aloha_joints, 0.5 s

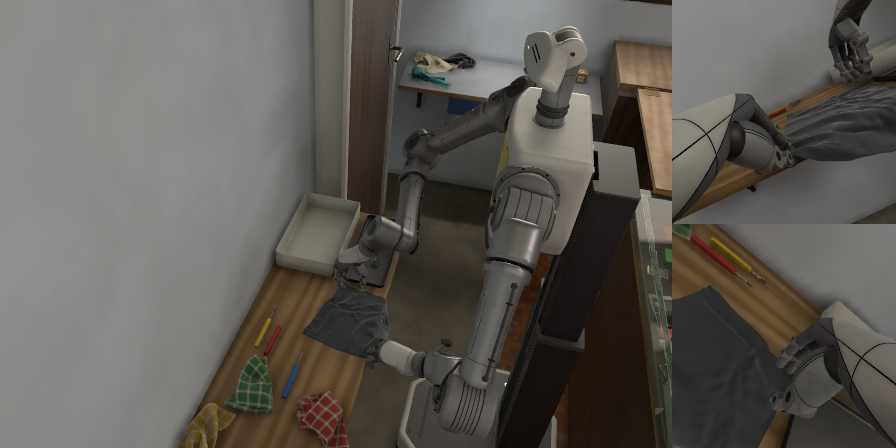R joints 44 22 -91 102 13 -82 101, 473 27 52, -15 0 -99, 99 0 -15, 34, tips 15 26 134, 25 76 135, 7 76 135, -11 76 131. L joints 6 56 -88 96 -78 -61 148, 346 234 15, 49 -24 -84, -87 0 -50, 0, tips 17 -44 135, 22 -57 136, 8 -52 136, -11 -51 132. Torso joints 905. Base. Camera 178 1222 1371, 21 -72 -66, -96 -29 1
[0.112, 0.974, -1.531, 1.683, -1.359, -1.059, 2.577, 0.00, 0.017, -0.044, 0.135, 0.022, -0.057, 0.136, 0.008, -0.052, 0.136, -0.011, -0.051, 0.132, 0.764, 0.388, -1.592, 1.788, 0.229, -1.426, 1.768, 0.33, 0.015, 0.026, 0.134, 0.025, 0.076, 0.135, 0.007, 0.076, 0.135, -0.011, 0.076, 0.131, 0.905, 0.000, 0.000, 0.000]

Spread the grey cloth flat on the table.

[0.112, 0.974, -1.531, 1.683, -1.360, -1.059, 2.577, 0.00, 0.021, -0.074, 0.123, 0.021, -0.038, 0.128, 0.006, -0.043, 0.131, -0.011, -0.052, 0.132, 0.731, 0.365, -1.609, 1.701, 0.194, -1.362, 1.768, 0.33, 0.014, 0.026, 0.134, 0.024, 0.077, 0.135, 0.007, 0.076, 0.135, -0.011, 0.076, 0.131, 0.905, 0.000, 0.000, 0.000]
